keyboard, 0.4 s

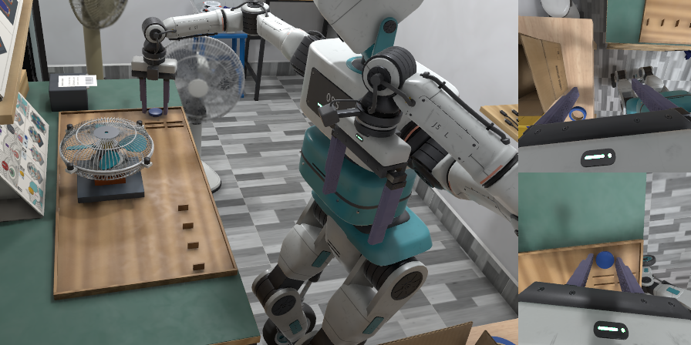R -242 834 1467, 0 100 0, 100 0 3, 54. L 218 558 696, 0 100 0, -45 0 89, 128. Base. Camera 865, 6 58 81, 99 -10 0

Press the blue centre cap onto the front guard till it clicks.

R> f1 x40
